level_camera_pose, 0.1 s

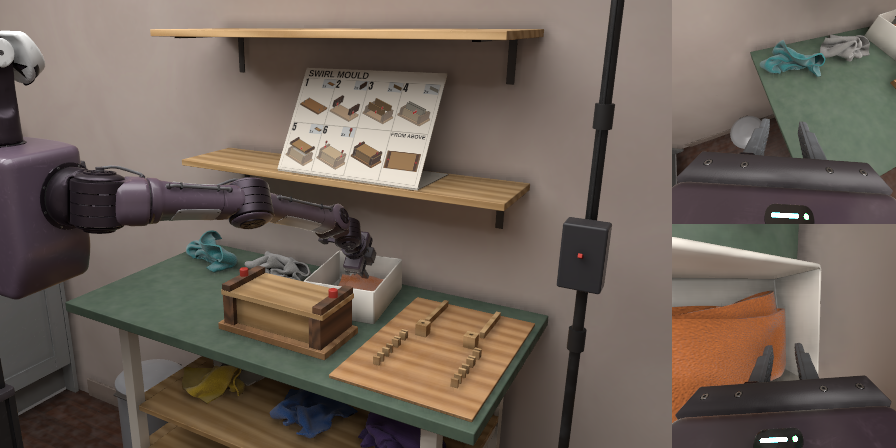R 82 658 1669, 26 72 65, 27 -70 66, 30. L -675 540 1762, 59 71 39, 55 0 -83, 41. Base. Camera 1588, 0 30 95, 100 0 0
R521665667526572565527430566030 L331635691559571539555500417041 B500500500

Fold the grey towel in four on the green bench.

R520663667527570566526428565033
